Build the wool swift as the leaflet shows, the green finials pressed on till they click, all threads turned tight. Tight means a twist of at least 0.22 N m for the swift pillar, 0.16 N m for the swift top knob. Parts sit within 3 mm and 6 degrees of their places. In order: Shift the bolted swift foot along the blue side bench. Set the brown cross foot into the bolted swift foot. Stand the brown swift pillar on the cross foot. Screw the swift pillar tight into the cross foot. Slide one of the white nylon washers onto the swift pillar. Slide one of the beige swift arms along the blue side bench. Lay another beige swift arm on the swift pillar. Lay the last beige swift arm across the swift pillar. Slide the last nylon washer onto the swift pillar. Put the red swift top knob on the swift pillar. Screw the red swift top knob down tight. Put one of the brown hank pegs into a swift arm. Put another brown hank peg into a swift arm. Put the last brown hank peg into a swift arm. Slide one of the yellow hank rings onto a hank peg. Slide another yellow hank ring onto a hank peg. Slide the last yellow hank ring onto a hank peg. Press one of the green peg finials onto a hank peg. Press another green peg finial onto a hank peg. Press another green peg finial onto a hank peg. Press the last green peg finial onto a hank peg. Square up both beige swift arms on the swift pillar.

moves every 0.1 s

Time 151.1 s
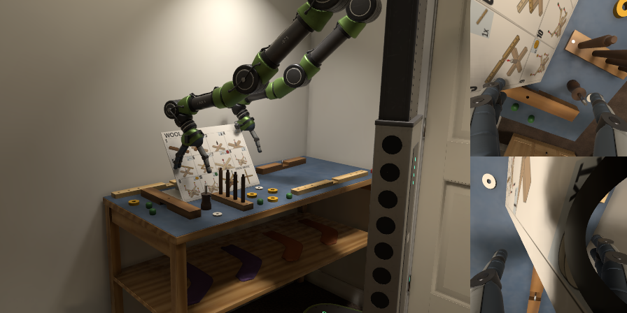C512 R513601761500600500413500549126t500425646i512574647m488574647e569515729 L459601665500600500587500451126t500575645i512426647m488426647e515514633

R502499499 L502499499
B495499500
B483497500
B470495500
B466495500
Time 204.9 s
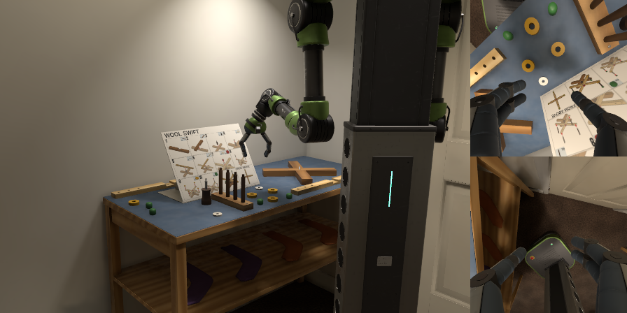C512 R689615717500600499585499447070t500456646i512543647m488543647e670556628 L522594700503600504400503499070t500544646i512457646m488457646e569555619

L450492443498470500500
L450492443498470500500
L450493443498470500500
L450495443498469500500
L450497443498468500500
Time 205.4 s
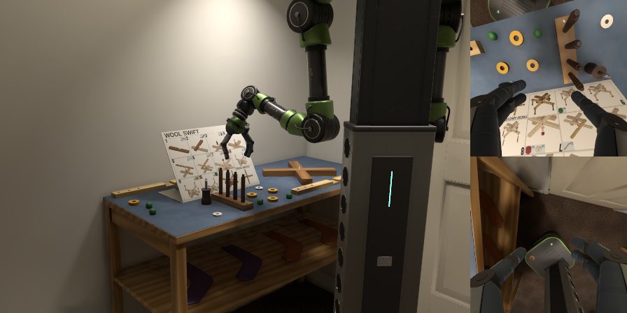C512 R689614717500600499585499447070t500456646i512543647m488543647e670556628 L501591677502600503410503456070t500544646i512457646m488457646e573555623

L450500443498468500500
L451505443498467500500
L452511444498466500500
L455521447497465501500
L459529452497465502500
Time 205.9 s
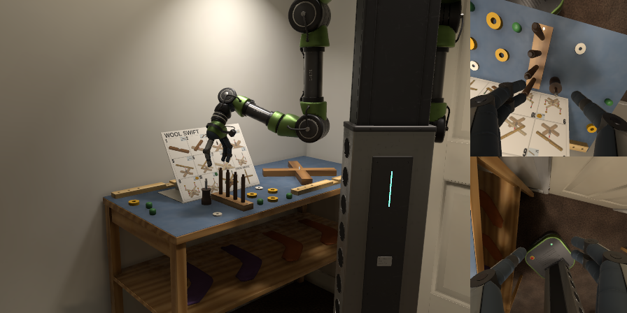C512 R689614717500600499585499447070t500456646i512543647m488543647e670556628 L482593656502600502438503422070t500544646i512457646m488457646e567556632

L468534462497469502500
L477533472498475502500
L487524483498484501500
L494513491499491501500
hold
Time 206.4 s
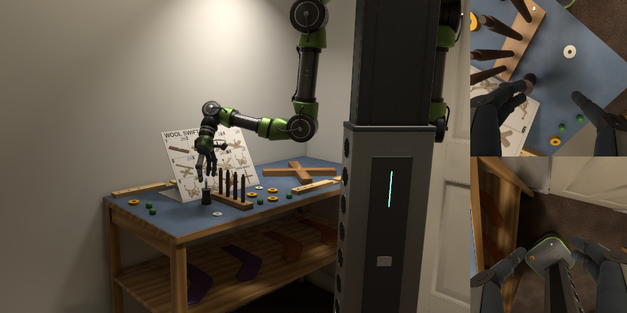C512 R688614717501600499585499447070t500456646i512543647m488543647e670556628 L473604646500600500465500406070t500544646i512457646m488457646e560556635

hold
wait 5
L501500500
hold
hold
hold
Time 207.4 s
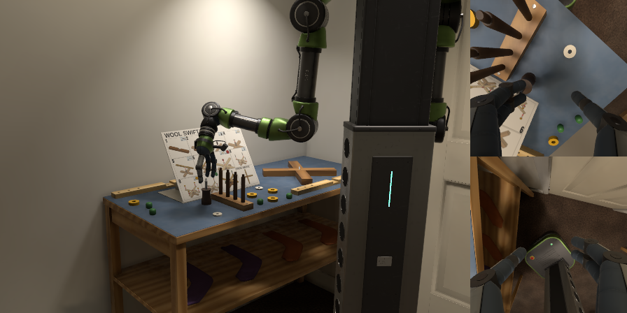C512 R689614717501600499585499447070t500456646i512543647m488543647e670556628 L473605646500600500466500406070t500544646i512457646m488457646e560556635

L500495504501510499500t500496500i500504500m500504500
L500491509501521499500t500495500i500505500
L499487516502533499500t500499500i500501500m500501500
L499487520502540500500t500492499i500506500m500507500
L498491523501545500500t500499500i500501500m500501500
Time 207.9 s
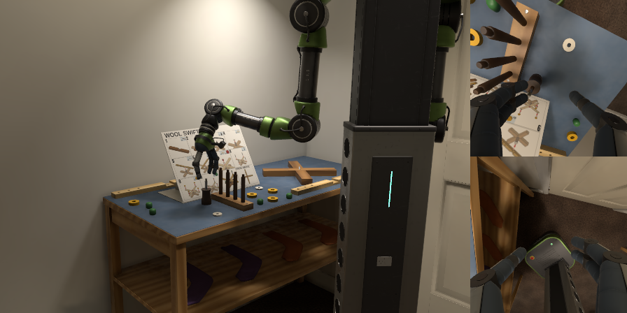C512 R689614717501600499585499447070t500456646i512543647m488543647e670556628 L472602650501600501442502419063t500540645i512461646m488461647e562556634

L497496524501547501500t500491499i500507500m500507500
L497503524500546501500t500502500i500499500m500499500
L499508523500544502500t500502500i500499500
L500511518500537502500
L501511513500529502500
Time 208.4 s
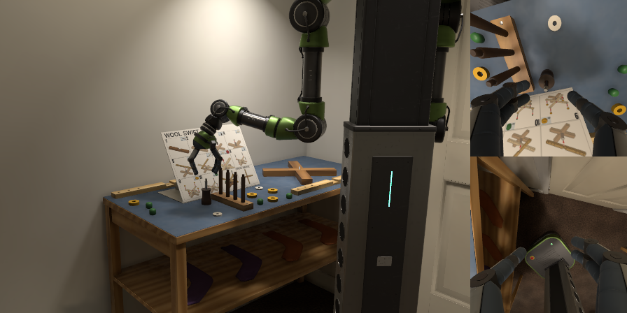C512 R689614717501600499585499447070t500456646i512543647m488543647e670556628 L472603659501600500406501466059t500539645i512463647m488463647e567556632

L501508508500519501500
hold
hold
hold
hold
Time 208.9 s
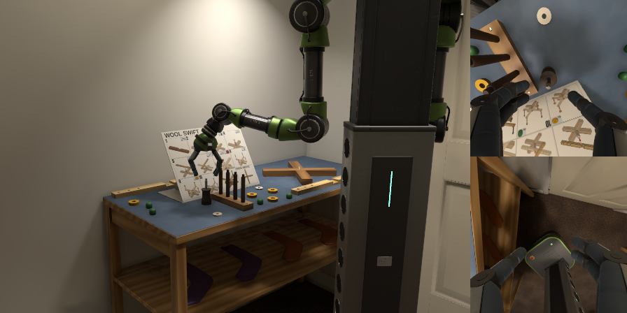C512 R689614717501600499585499447070t500456646i512543647m488543647e670556628 L472605662500600500402500482060t500539645i512462647m488462647e568556632

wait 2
L500511498t500495500i500505500m500505500
L500522498
L500533498t500495500i500505500m500505500
L500537499t500495500i500505500m500505500
L500538499t500495500i500505500m500505500
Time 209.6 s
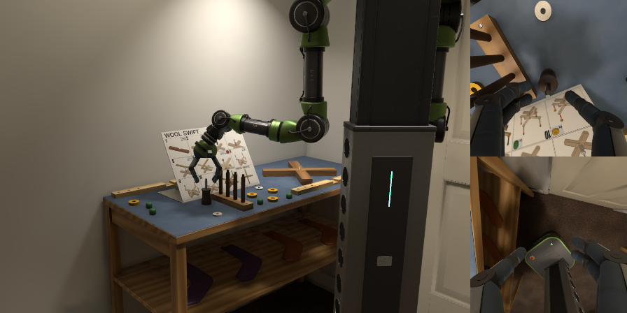C512 R689614717501600499585499447070t500456646i512543647m488543647e670556628 L472613661500600500402500482049t500533645i512467647m488468647e568556632

L500536499t500495500i500505500m500505500
L500530499t500495500i500505500m500505500
L501523499t500495500i500505500m500505500
L501514499t500495500i500505500m500505500
Lt500495500i500505500m500505500
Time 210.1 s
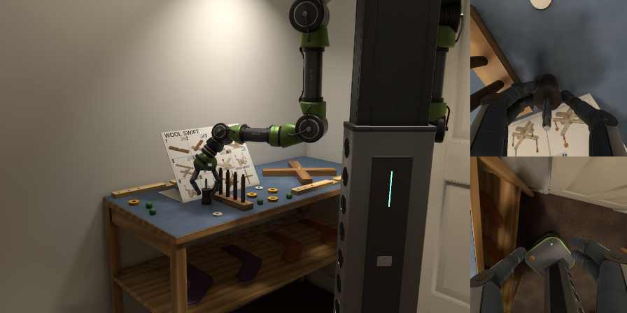C512 R689614717501600499585499447070t500456646i512543647m488543647e670556628 L472625661500600500402500482034t500526645i512475647m488475647e568556632

L500502499t500495500i500505500m500505500
Lt500495500i500505500m500505500
Lt500495500i500505500m500505500
Lt500501500i500501500m500502500
Lt500496499i500503499m500503499
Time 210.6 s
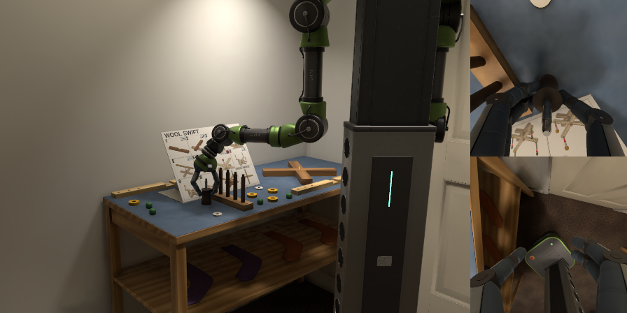C512 R689614717501600499585499447070t500456646i512543647m488543647e670556628 L472625661500600500402500482026t500522646i512479647m488480647e568556632

Lt500492497i500506498m500506498
Lt500488496i500508497m500508497
hold
Li500509497m500508497
hold
R498499501t500504500i500496500m500496500 L500497499
R487498510500502502500t500512500i500488500m500488500 L499483500502498499500m500508498
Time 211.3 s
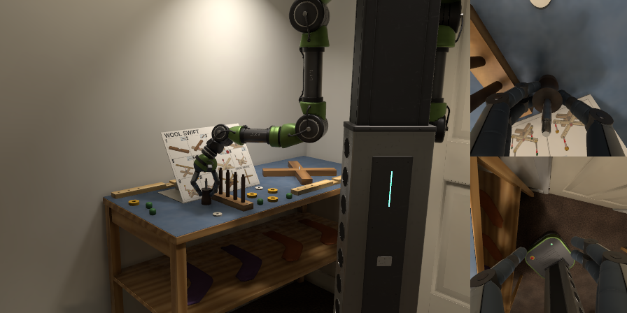C512 R688614717500600499585499447066t500458646i512541647m488541647e670556628 L472625661500600500402500482023t500520645i512480646m488481646e568556632

R474497521499504504500i500488500m500488500 L496467501504494496500
R461496532498507507500t500512500i500488500m500488500 L490450507510485491500
R452496540498508508500t500513500i500488500m500488500 L487440514515476486500
R447495543498509509500t500513500i500488500m500488500 L492439528518469484500
R444495545498509510500t500511500i500488500m500488500 L501444541519465484500
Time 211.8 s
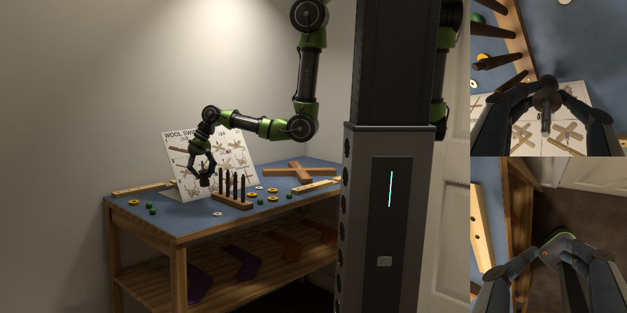C512 R672613731492600497579505439028t500478646i512523647m488523647e673556636 L469606667512598517411518459023t500520645i512480646m488481647e560556635

R443494545498510510500t500509497i500493498m500493498 L516456551517464485500
R444494546498510510500t500504500i500497500m500497500 L529466556514464485500
R444494545498510510500t500507497i500495498m500495498 L542476557512466486500
R444495545498510510500t500516493i500488496m500488496 L550483555510467486500
R444495545498510510500t500502500i500499500m500498500 L556490552509468486500
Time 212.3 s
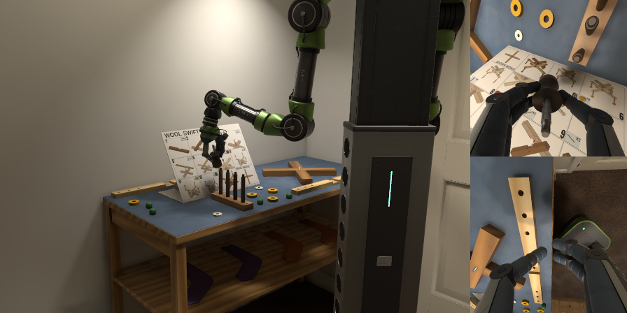C512 R650611749479598495569512429002t500493641i512511644m488511644e673555651 L482594689515590541443542429023t500520645i512480646m488481647e556556637

R443496545498510510500t500505498i500496499m500495499 L560494549508468487500
R443497545498510510500t500490505i500505503m500505503 L562498548507468487500
R444499544498511510500t500492503m500504502 L563500546506468488500
R446504543498512510500 L564503546506468489500
R449510540498512510500 L565506546506468490500
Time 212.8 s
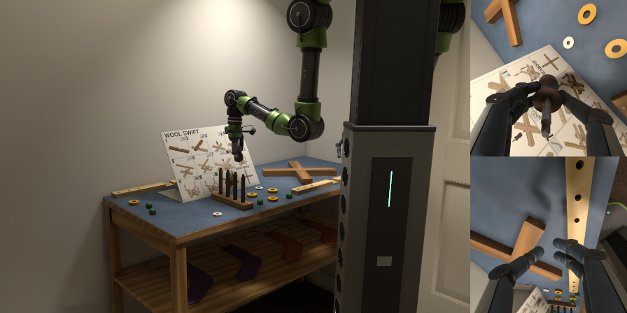C512 R628611767465594496557517419014t500484645i512515647m488515646e669550668 L505594708508584554484555418023t500520645i512480646m488481647e563556634

R459517532498511509500 L564508546505468490500
R471521522498510507500 L564509546504468490500
R484517512 L564509547502467490500
L564509547499467489500
L564507548496466488500
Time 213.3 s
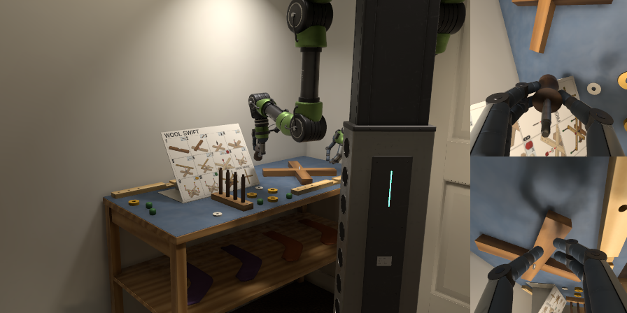C512 R618617775458591498547519414015t500483645i512515647m488515647e665545679 L529597727493582557527556422023t500520645i512480646m488481647e564556631

R500501500 L564506549494466487500
L564505550491465486500
L564505551489464486500
L564504551487463485500
L564504550486461484500
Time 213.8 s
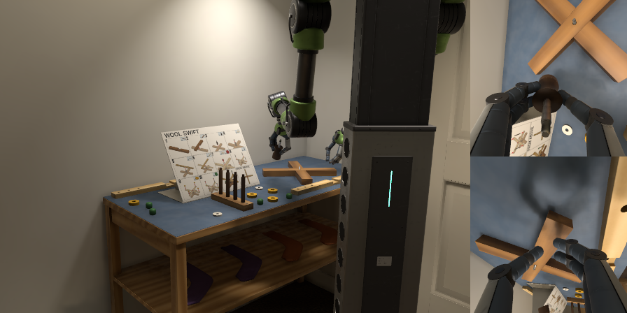C512 R618618775458591498546519414015t500483645i512515647m488515647e665545680 L553599746485591539570538439023t500520645i512480646m488481647e560555647

L564506549485459483500
L562509548483458482500
L558515545482457482500
L551521540482457482500
L539525530485462484500
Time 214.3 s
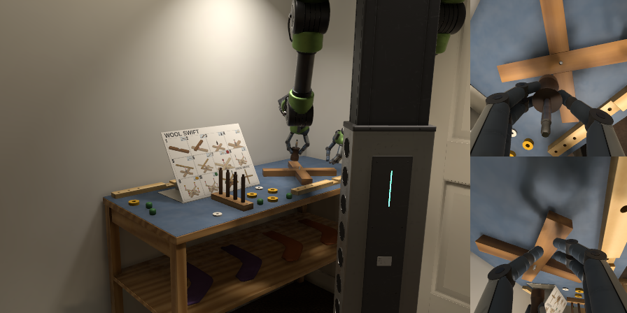C512 R618618775458591498546519414015t500483645i512515647m488515647e665545679 L575605763492599510598510482023t500520645i512480646m488481647e562548672

L527524520488469487500
L516518511492479491500
hold
L503504501499495498500
hold
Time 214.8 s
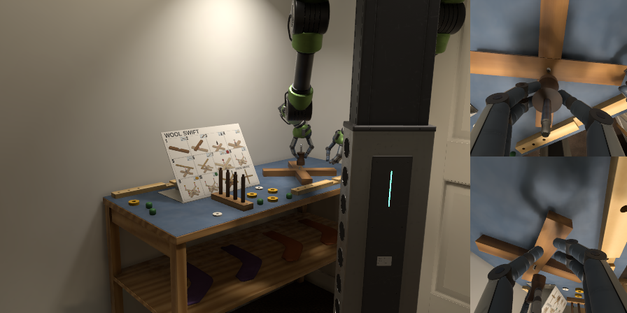C512 R618618775458591498546519414015t500483645i512515647m488515647e665545679 L581611767500600499600500505023t500520645i512480646m488481647e563544680

hold
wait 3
R500498499
R499498498
hold
hold
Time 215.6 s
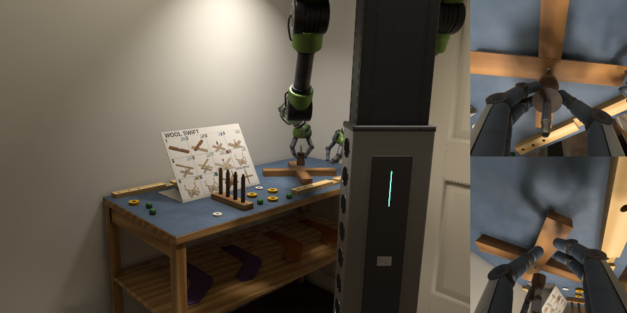C512 R618618775458591498546519414015t500483645i512515647m488515647e665545679 L581611767500600500600500505023t500520645i512480646m488481647e563545680

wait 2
L500499500
L500500502
L500500505
L500501506500500501500
L500501506
